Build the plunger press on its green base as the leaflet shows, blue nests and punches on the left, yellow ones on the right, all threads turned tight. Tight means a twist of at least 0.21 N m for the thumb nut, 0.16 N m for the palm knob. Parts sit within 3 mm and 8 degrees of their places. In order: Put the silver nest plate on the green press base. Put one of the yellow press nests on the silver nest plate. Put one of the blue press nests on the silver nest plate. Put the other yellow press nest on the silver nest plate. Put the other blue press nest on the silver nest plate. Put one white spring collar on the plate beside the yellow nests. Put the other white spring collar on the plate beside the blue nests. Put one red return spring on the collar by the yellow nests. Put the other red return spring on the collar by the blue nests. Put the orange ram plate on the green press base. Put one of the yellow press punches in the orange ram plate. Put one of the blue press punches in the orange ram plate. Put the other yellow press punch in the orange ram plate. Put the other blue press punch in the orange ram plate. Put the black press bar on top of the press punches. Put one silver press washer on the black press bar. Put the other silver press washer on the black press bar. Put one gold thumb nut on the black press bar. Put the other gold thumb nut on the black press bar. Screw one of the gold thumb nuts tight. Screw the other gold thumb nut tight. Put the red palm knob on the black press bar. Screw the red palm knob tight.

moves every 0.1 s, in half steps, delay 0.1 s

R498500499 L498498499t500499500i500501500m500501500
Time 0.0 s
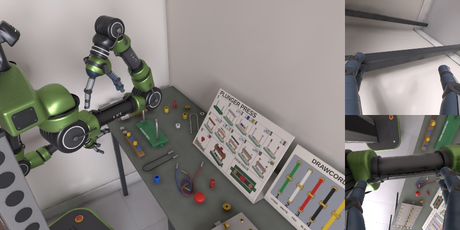C534 R438625466500600500565500576126t500425646i512574647m488574647e470648503 L390772582554554564465584459126t500575645i512426647m488426647e310729487

L497504492501506503500t500491500i500509500m500509500
L494510481504516506500t500488500i500512500m500512500
L489522459509534513500t500489500i500511500m500511500
L482532437514552521500t500489500i500511500m500511500
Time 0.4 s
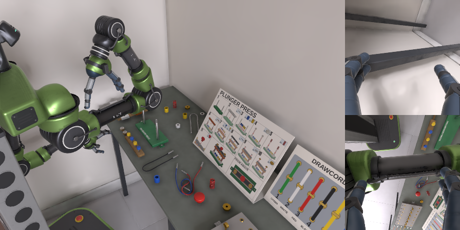C534 R438625466500600500565500576126t500425646i512574647m488574647e470648503 L390773580556555562461584462112t500565646i512436647m488436647e310729487

L474542413518574527500t500489500i500511500m500511500
L462552392522592533500t500489500i500511500m500511500
R499498497 L451558378523604538500t500489500i500511500m500511500
L442560370523610543500t500489500i500511500m500511500
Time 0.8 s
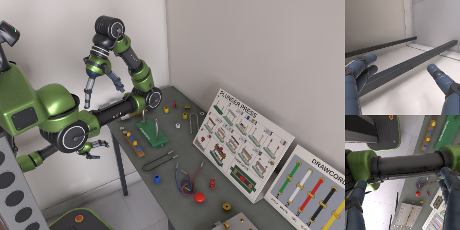C534 R438625466500600500565500576126t500425646i512574647m488574647e470648503 L386781565570559540438578493086t500552646i512449647m488449647e303726479

L432558372522612545500t500489500i500511500m500511500
L420556378522612545500t500489500i500511500m500511500
L408552385521612544500t500489500i500512500m500512500
L397550393520612546500t500488500i500512500m500512500
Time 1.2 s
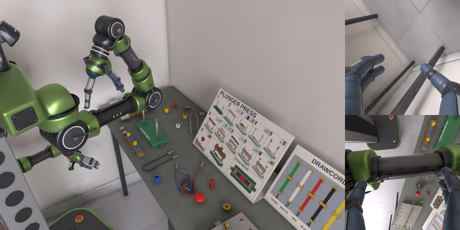C534 R438624466500600500565500576126t500425646i512574647m488574647e470648503 L374791543566575503433558546060t500539646i512462647m488462647e295720470

L387544404519612547500t500495499i500504499m500504499
L379538415519612547500t500484495i500512497m500512497
L373530428518610549500t500495499i500504499m500504499
L368524441520610550500t500487497i500510498m500510498
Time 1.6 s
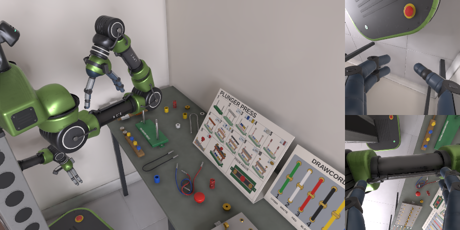C534 R438624466500600500565500576126t500425646i512574647m488574647e470648503 L355799526537590477465536587035t500525644i512473645m488473645e289714462

L375514455519602547500t500505502i500497501m500497501
L388508469514590543500t500506502
L412502483512568535500
L437498491508548524500i500498501m500498501
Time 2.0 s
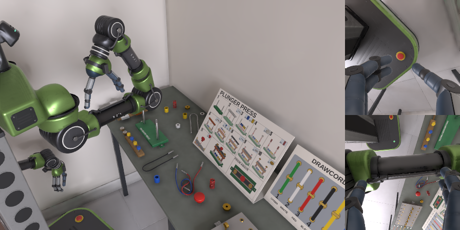C534 R438624466500600500565500576126t500425646i512574647m488574647e470648503 L333802518497597477512523597037t500527645i512473646m488473646e283707456

L462498495506530514500
L481498497
hold
hold
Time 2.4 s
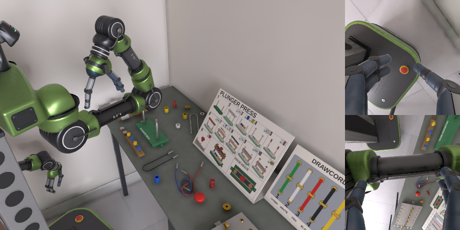C534 R438624466500600500565500576126t500425646i512574647m488574647e470648503 L327801518485597482526522594040t500529646i512472647m488472647e281704453

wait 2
R498494499 L500494500
R496484498e500484500 L500484500e497486505
R496472498e500472500 L498472499e497472505
R497460496e500460500 L498460499e497458505
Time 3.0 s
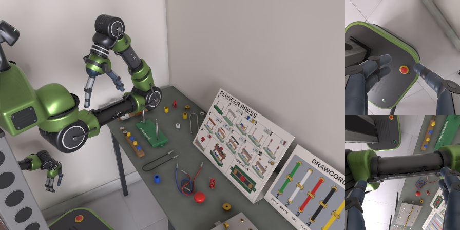C534 R438623466500600500565500576126t500425646i512574647m488574647e470647503 L327800518485597482526522594040t500529646i512472647m488472647e281703453

R499450497e500450500 L498450499e499452502
R499438497e502438501 L500438500e498448499
R499436497e502438501 L501438498e499446497
R498442499e500442500 L499442497e500448500
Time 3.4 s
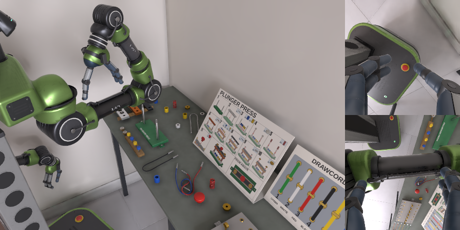C534 R438614466500600500565500576126t500425646i512574647m488574647e470639503 L327791518485597482526522594040t500529646i512472647m488472647e281695453

R498446499e500446500 L498446499e500448500
R498448499e500448500 L498446499e500448500
R499448497e500450500 L498448499e502450501
R499450497e500452500 L498450499e502450501
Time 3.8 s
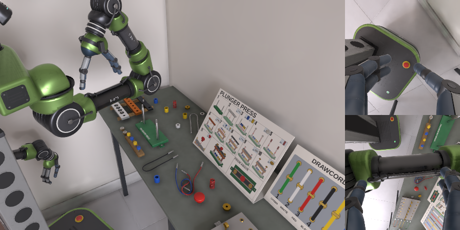C534 R438605466500600500565500576126t500425646i512574647m488574647e470630503 L327782518485597482526522594040t500529646i512472647m488472647e280686453

R497448496e500450500 L498450499e501450503
R496450498e500450500 L500450500e501450503
R496446498e500446500 L500446500e499448502
R498448499e500448500 L498448499e502448501
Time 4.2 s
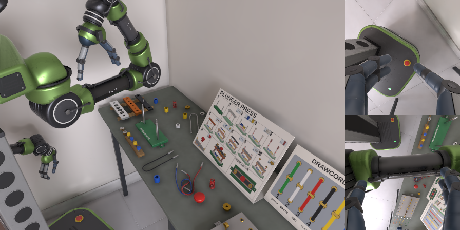C534 R438596466500600500565500576126t500425646i512574647m488574647e470621503 L327773518485597482526522594040t500529646i512472647m488472647e280678453

R499446497e500446500 L498446499e500448500
R499448497e500450500 L498448499e500450500
R499450497e500452500 L498450499e499452502
R499452497e500454500 L498454499e501452503
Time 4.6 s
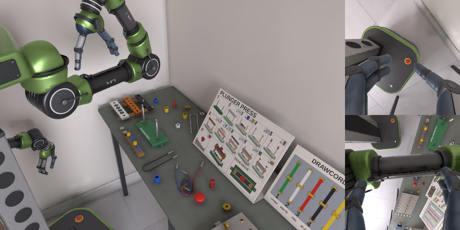C534 R438588466500600500565500576126t500425646i512574647m488574647e470612503 L327764518485597482526522594040t500529646i512472647m488472647e280669453

R498450499e500450500 L498450499e501450503
R496448498e500450500 L500448500e501450503
R496448498e500448500 L500446500e500448500
R497448496e500448500 L499448497e502450501
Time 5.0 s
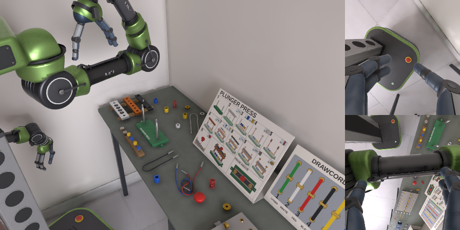C534 R438579466500600500565500576126t500425646i512574647m488574647e470604503 L327756518484597482526522594040t500529646i512472647m488472647e280661453

R499448497e500450500 L499448497e500450500
R499452497e500452500 L498452499e501452503
R499454497e500454500 L498454499e501452503
R498460499e498460499 L498460499e503454504
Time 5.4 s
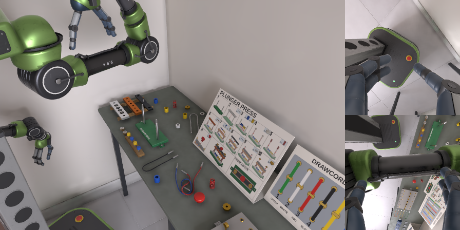C534 R438571466500600500565500576126t500425646i512574647m488574647e470595503 L327748518485597482526522594040t500529646i512472647m488472647e280652453

R496468498e498468499 L498468499e504462504
R496480498 L500480500e503476504
L500490500500500500500
R499496497
